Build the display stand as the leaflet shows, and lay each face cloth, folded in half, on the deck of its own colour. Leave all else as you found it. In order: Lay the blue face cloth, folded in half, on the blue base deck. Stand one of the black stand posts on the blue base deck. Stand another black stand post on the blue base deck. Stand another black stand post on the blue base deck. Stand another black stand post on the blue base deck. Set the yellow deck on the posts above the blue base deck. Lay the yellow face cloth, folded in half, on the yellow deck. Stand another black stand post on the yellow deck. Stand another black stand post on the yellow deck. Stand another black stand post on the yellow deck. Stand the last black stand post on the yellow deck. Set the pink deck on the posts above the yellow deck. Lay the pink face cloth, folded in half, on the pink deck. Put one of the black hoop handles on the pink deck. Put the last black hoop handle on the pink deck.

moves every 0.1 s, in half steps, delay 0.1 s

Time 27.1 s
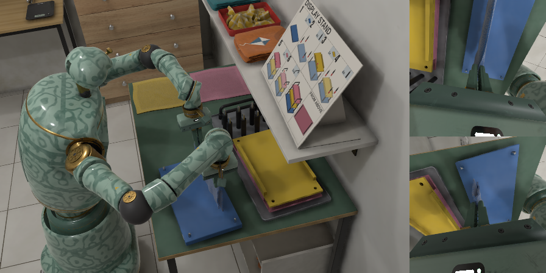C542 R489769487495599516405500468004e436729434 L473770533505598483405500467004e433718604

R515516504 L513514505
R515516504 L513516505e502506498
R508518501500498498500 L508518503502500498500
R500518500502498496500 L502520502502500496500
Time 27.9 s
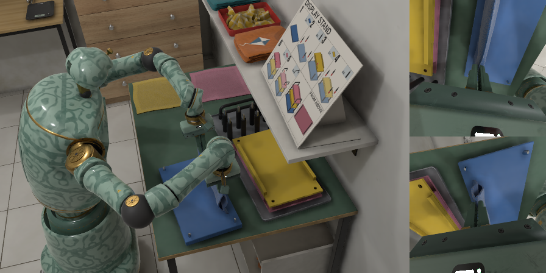C542 R492777487498598518405504468004e436733433 L475778534510598485405504468004e434721604

R483518494503500492500 L483518496501498492500
R481518494503500492500 L483518494503500492500
R481518494503498492500 L481518494505500491500
R481516494503498492500 L481518494505500491500
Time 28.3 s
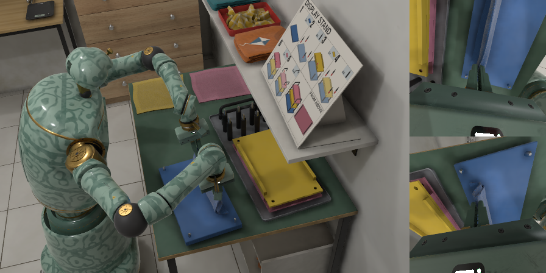C542 R489781486504598519406510468004e430737429 L472782533515598486406509467004e434721605

R481516494503500492500 L483516496503500492500
R481516494503500492500 L483516496503500492500
R483518494503500492500 L481518494503500492500
R483518494503500492500 L481518494503500492500
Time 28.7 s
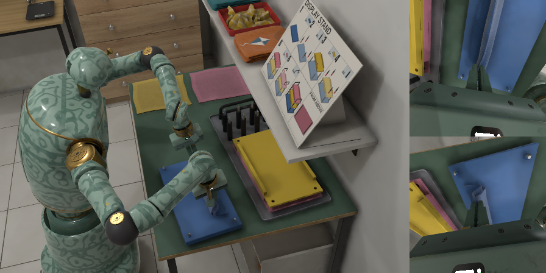C542 R485786485510597522407516468004e424740425 L469786531521597489407516468004e433720605

R481516494503500492500 L483516494503500492500
R481516494503500492500 L481516494503500492500
R481518492503500492500 L481516494503500490500
R481516492503500492500 L481516494503500490500
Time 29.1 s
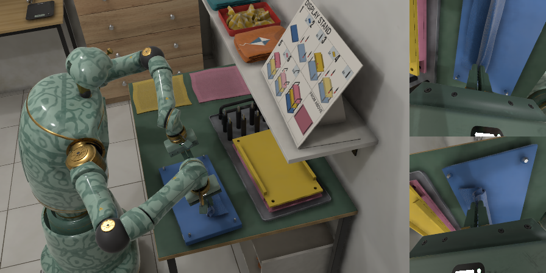C542 R481790483516596524408524468004e418742421 L464791530527596491408523468004e433719603

R481514494503500492500 L481516496503500492500
R481514494503500490500 L481514494503500492500
R479514492503500490500 L479514492503500490500e489482477
R477512493503500490500 L479512494505500489500e489484475
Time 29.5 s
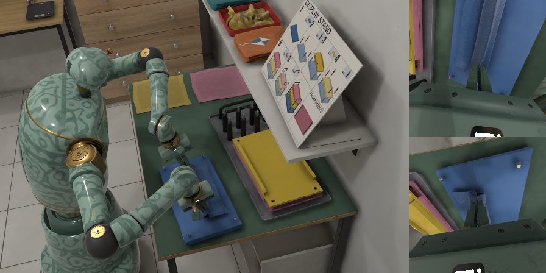C542 R477794482523594526410530469004e411744418 L460795528534594493410530469004e432718600

R477512493503500490500 L479512494505500489500
R479512494503500490500 L479512494503500490500
R481512494503500492500 L481512494503500490500
R483510494503500492500e465512492 L483510494503500492500e496508482
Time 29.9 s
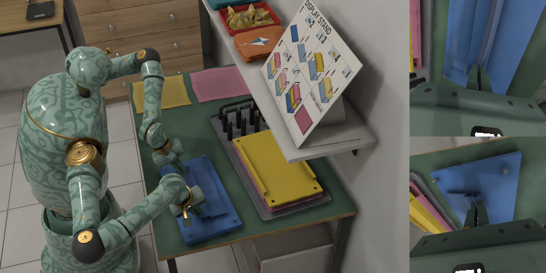C542 R472797480529592528412537470004e402746416 L456798527540592495412537470004e430715594

R485508496503500492500e469514495 L485508496503500494500e501512492
R490504497501500494500 L488506497501500494500e503514492
R492502497 L492502497502500496500e504512496
R494502499502500498500 L494502499502500498500e504512498
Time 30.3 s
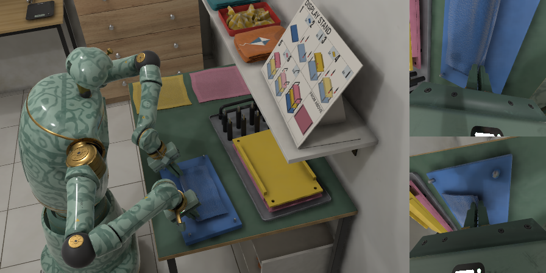C542 R469799479534589530414543471004e395748415 L453800526545589497414542470004e430717592

hold
hold
hold
R500500500 L500500500
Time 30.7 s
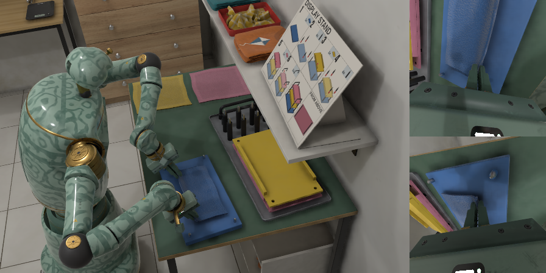C542 R468799479535588531415544471004e394748415 L452800526546589498415544471004e430719591

hold
R498498498 Le502504504
R496498498 L496498498e504510504
R494498499 L494498499e507516505
R492498497 L492498497e504512502
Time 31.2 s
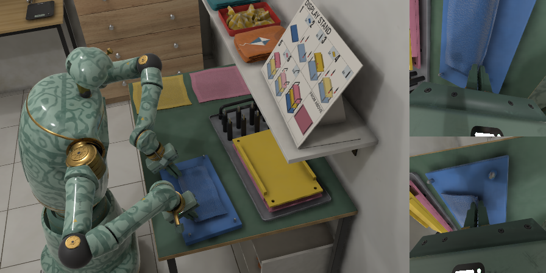C542 R468799479535588531415544471004e394748415 L452800525546589498415543471004e431720592

R490498497 L490498497e500502496
R488496497 L488496497e497496494
R487496495 L488496497
R490496497 L490496497
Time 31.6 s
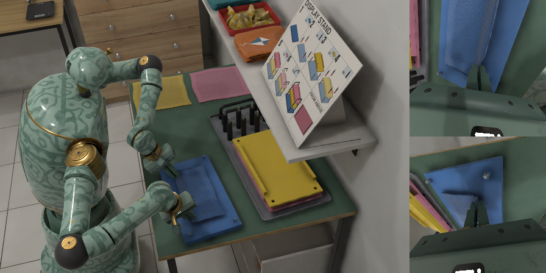C542 R466799478535589531415544471004e391748415 L450800525546589498415544471004e431721592

R492496497 L490496497
R492496497 L490498497
R494498499
L496498498
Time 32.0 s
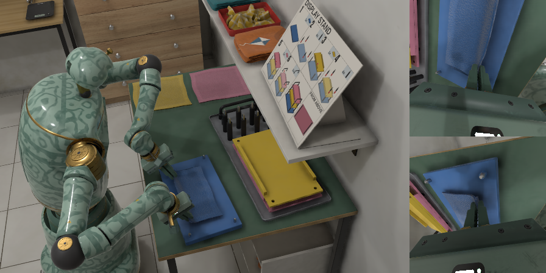C542 R464799478535589531415544471004e389749415 L447800524546589498415544471004e431720591

hold
R498498500
hold
L500500500500500498500
hold
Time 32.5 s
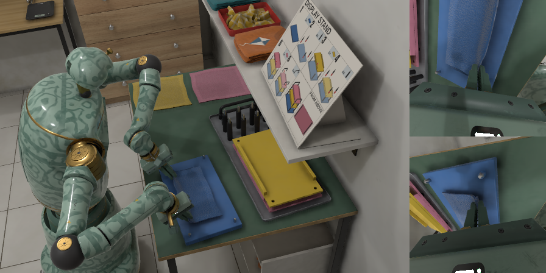C542 R463799478535589531415544471004e388749415 L447800524546589498415544471004e431720590

hold
R500498500500500498510 L498498500500500500510
R500498500500500498505 L498498500500500500505
R498498500500500500500
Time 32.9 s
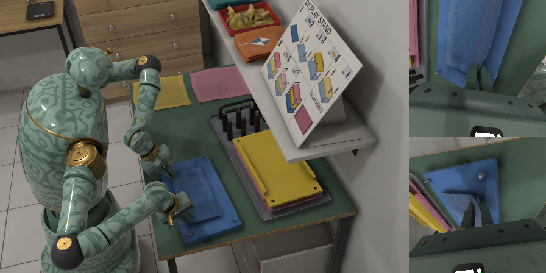C542 R464799477535588531415544471012e388749415 L447800524546589497415544471012e431720590

L500498500
R498498500500500500512 L500498500500500500511
L498496500
R498496498500500500509 L498496500500500500515
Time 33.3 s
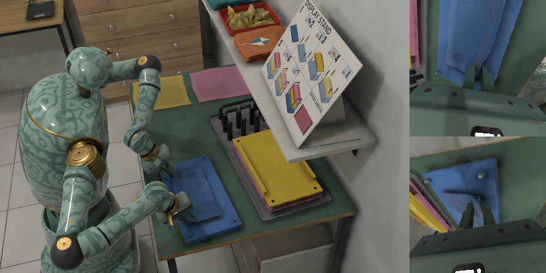C542 R463798477535588531415544471020e388749415 L447799524546589498415544471020e431720590

R496492498 L496494500
R494488499498500502500 L494488499500500502500
R492484499498500504500 L492484497498500504500
R492480499498500504503 L492480497498500504503
